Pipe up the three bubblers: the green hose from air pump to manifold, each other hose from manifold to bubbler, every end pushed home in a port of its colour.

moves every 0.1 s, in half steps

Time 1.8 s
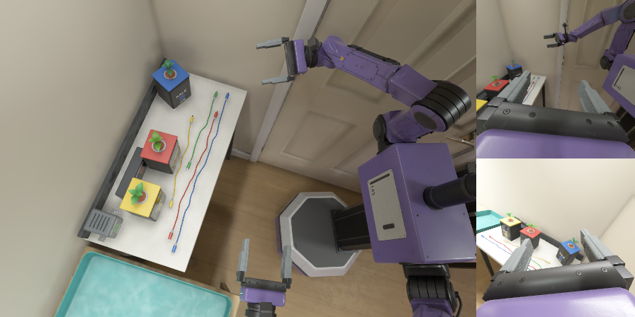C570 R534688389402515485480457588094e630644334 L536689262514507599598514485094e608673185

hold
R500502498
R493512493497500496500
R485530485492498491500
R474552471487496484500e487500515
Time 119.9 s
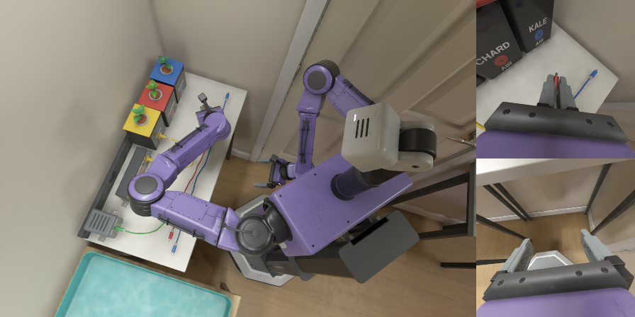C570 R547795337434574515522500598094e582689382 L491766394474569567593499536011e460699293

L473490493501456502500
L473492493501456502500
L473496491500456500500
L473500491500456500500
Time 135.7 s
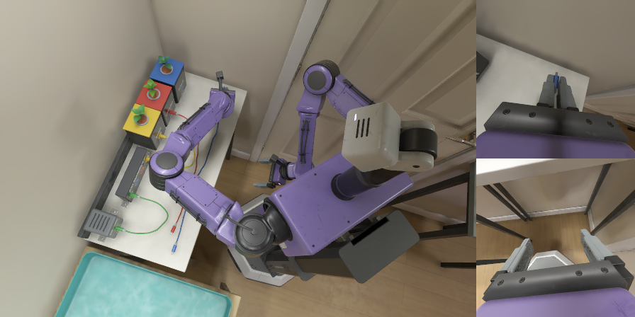C570 R547795337434574515522500598094e582689382 L510771419504570572600500495011e470703310

L469484500500454500500
L468482498500454500500
L468482498500454500500
L468484496501454502500
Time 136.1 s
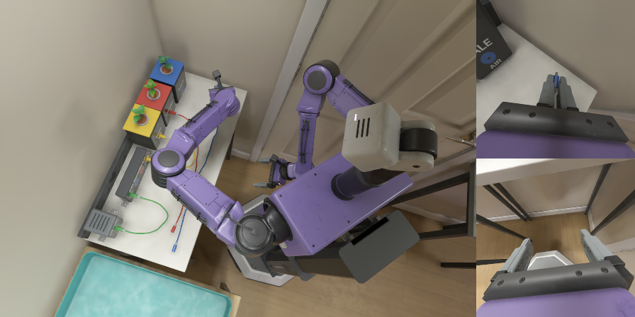C570 R547795337434574515522500598094e582689382 L504768419484570570597499523011e472702312

L468486496501454502500
L468488496501454502500
L468490496500454500500
L467492494500454500500
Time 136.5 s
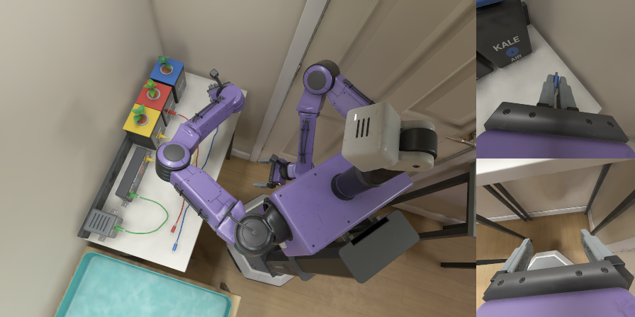C570 R547795337434574515522500598094e582689382 L499766418465569563587500549011e475700316

L467496494500454500500
L467500494500454500500
L467502492500454500500
L467504492498454501500
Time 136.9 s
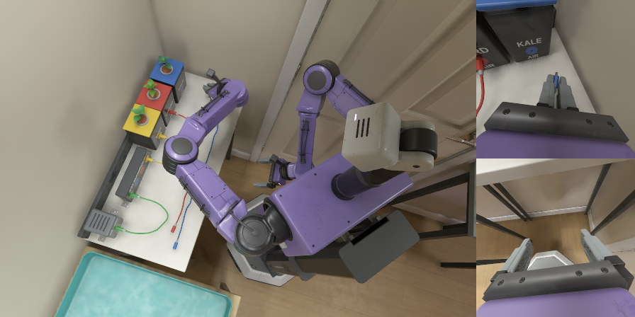C570 R547795337434574515522500598094e582689382 L493765417449570551570499571011e480700321

L467504492498456501500
L469504492500456500500
L469504492500456500500
L469506492500456500500
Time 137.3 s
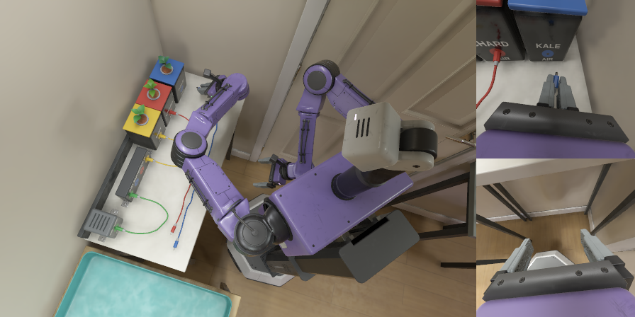C570 R547795337434574515522500598094e582689382 L487766415437570535548500588011e486700325

L466514496500464500500
L463522501501474502500
L462530506
L465532507
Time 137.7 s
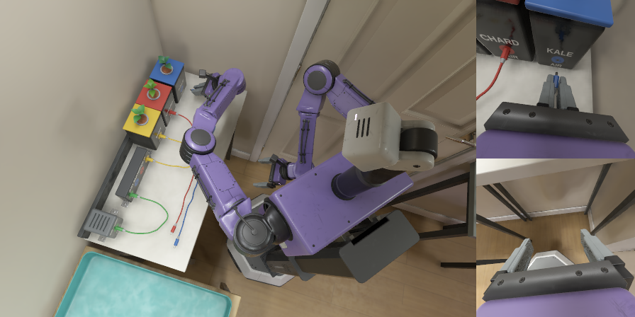C570 R547795337434574515522500598094e582689382 L480770415432570523532500595011e491703329

L477522506
L488512503
hold
hold
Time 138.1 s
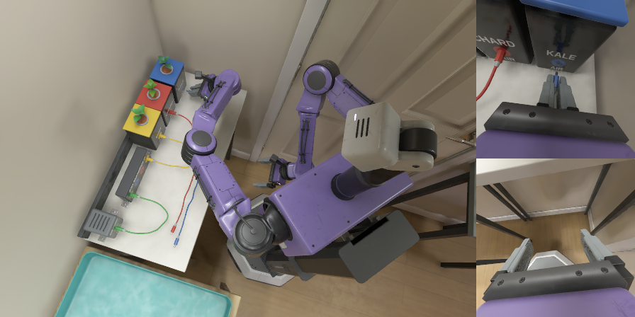C570 R547795337434574515522500598094e582689382 L477773416432569523531500595011e491706328

hold
L489498505
L478498510499498498500
L474498511
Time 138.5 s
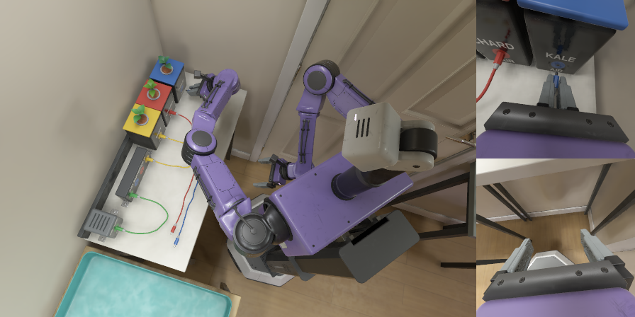C570 R547795337434574515522500598094e582689382 L476772417432570523531500595011e492706329

L475498509
L479498507501500502500
L481498507
L483500506
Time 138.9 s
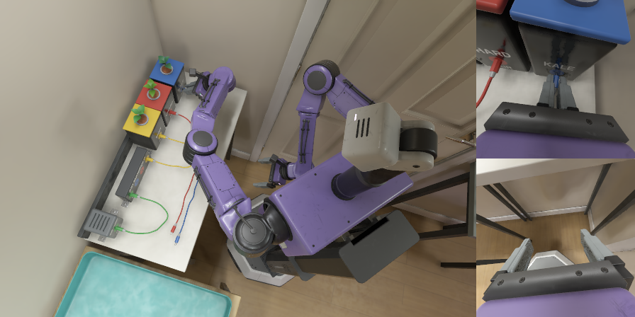C570 R547795336434574515522500598094e582689382 L472772418432570522531500595011e492707329

L480500509501498502500
L476500510
L473500509501498504500
L471500510503498505500
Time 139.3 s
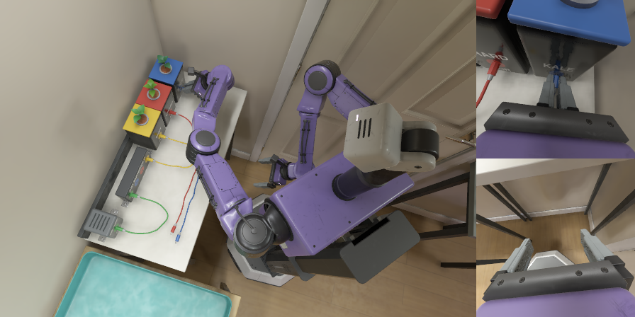C570 R548794336434574515522500598094e582689382 L471772419432570521530501595011e494707330

L470500510
L467500509
hold
L469500508
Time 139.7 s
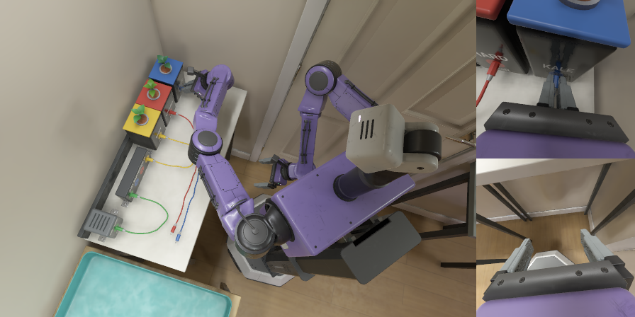C570 R548794336434574515522500598094e582689382 L470772420432570521529500596011e495708330

L469500508502500508500
hold
L471500508
hold
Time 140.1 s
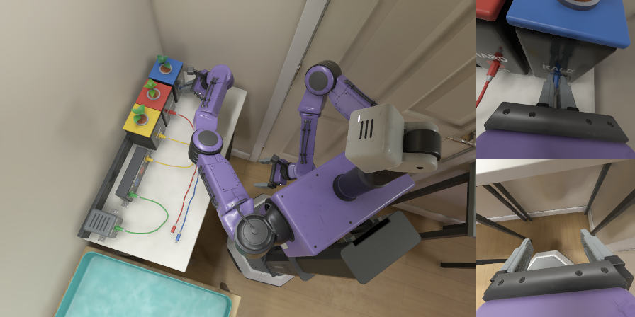C570 R548794336434574515522500598094e582689382 L470772420431570520529501596011e495708330

hold
L477500506503500503500
L481500505502502501500
L480498503501502498500
L480498503499504496500
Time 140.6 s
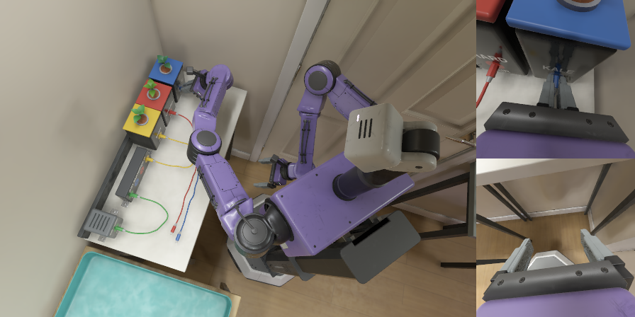C570 R548794336434574515522500598094e582689382 L470772420432571521530500595011e494708330

L478498504499504496500
L478498504499504498500
L477500506
L475500507501500502500
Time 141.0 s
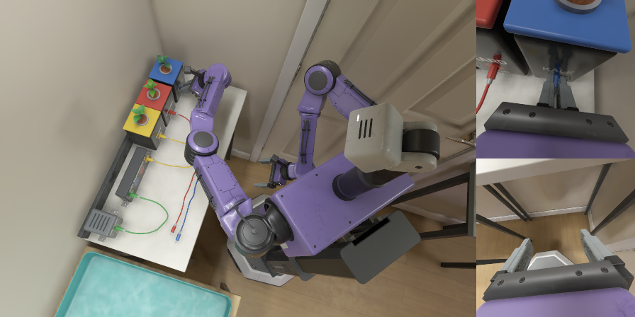C570 R548794336434574515522500598094e582689382 L470772420436574521532500595011e492707329

hold
L475500507
L475500507503500503500
hold
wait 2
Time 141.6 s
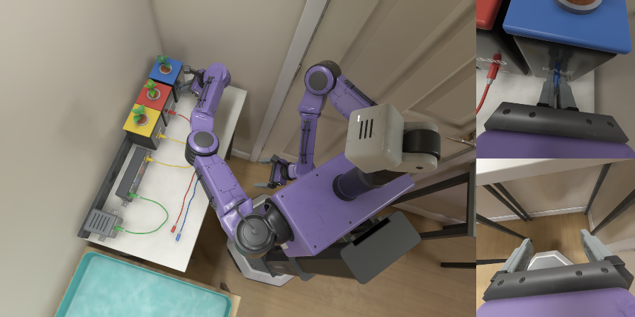C570 R548794336434574515522500598094e582689382 L470772420436574521532501595011e493707329

L475502507503496505500
L473502507503494505500
L471502508
L469504508
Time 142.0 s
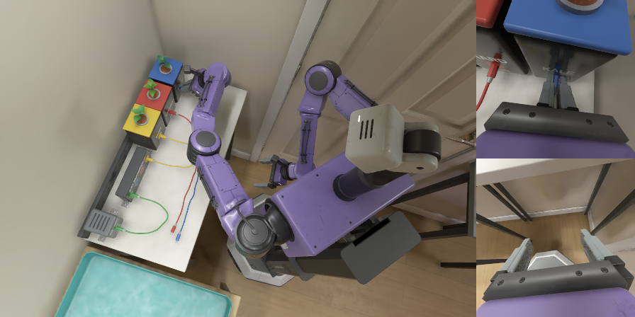C570 R548794336434574515522500598094e582689382 L470772420436574520530500595011e494707329

hold
hold
hold
L477502506502500508500
L485502504503500510500
